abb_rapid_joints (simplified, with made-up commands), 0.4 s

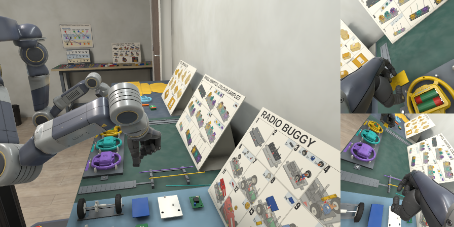R joints 52 54 -37 71 70 -105 -69, 502 -340 124, 0 0 -100, 35 94 0, 5, tips 17 32 106, 18 61 108, 6 44 74, -10 40 66, -22 39 60. L joints 26 3 -31 119 -4 -82 7, 441 180 53, 4 0 -100, -100 -4 -4, 15, tips 17 -25 106, 17 -68 107, 6 -43 67, -10 -41 60, -21 -40 54. Torso joints 563. Base. Camera 492 -911 473, 15 93 -34, 99 -17 -2
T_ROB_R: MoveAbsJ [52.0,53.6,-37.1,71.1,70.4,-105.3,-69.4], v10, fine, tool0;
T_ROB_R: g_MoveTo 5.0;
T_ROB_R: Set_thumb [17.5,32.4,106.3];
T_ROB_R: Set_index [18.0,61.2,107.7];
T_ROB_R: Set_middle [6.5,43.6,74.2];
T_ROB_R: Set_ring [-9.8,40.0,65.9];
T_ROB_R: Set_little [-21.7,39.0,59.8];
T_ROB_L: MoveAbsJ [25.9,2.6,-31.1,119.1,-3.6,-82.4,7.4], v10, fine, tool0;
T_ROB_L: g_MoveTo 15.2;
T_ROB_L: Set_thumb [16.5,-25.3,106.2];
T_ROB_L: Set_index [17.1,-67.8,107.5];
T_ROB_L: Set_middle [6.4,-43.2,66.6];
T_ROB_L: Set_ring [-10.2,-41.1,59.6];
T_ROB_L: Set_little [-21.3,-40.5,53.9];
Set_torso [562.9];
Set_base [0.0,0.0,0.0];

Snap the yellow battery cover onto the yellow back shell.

T_ROB_R: MoveAbsJ [52.1,53.5,-37.0,71.3,70.4,-105.3,-69.4], v10, fine, tool0;
T_ROB_R: g_MoveTo 4.7;
T_ROB_R: Set_thumb [17.5,32.2,106.4];
T_ROB_R: Set_index [17.7,61.3,107.7];
T_ROB_R: Set_middle [6.4,43.9,73.4];
T_ROB_R: Set_ring [-9.8,40.1,66.0];
T_ROB_R: Set_little [-21.5,39.0,59.8];
T_ROB_L: MoveAbsJ [24.8,0.0,-32.1,121.2,-6.0,-82.5,8.5], v40, fine, tool0;
T_ROB_L: g_MoveTo 0.5;
T_ROB_L: Set_thumb [17.2,-28.3,104.7];
T_ROB_L: Set_index [17.2,-64.2,106.2];
T_ROB_L: Set_middle [6.4,-43.2,66.5];
T_ROB_L: Set_ring [-10.0,-40.9,59.9];
T_ROB_L: Set_little [-20.7,-39.9,54.1];
Set_base [0.2,-0.2,0.0];
